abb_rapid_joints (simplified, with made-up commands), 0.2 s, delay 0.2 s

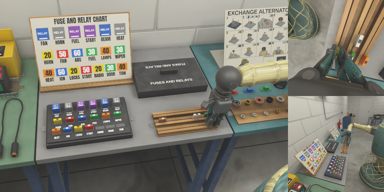R joints 96 70 84 135 91 88 1, 518 -276 841, 0 0 -100, 90 -43 0, 8. Torso joints 523. Base. Camera 109 450 1747, 53 -46 -71, -60 -79 6
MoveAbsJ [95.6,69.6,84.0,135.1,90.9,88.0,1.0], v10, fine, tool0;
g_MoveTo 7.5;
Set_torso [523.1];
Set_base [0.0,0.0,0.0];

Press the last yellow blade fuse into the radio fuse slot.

MoveAbsJ [98.5,66.3,86.2,133.5,95.3,90.5,2.7], v200, fine, tool0;
g_MoveTo 0.0;
Set_base [0.1,0.0,0.0];
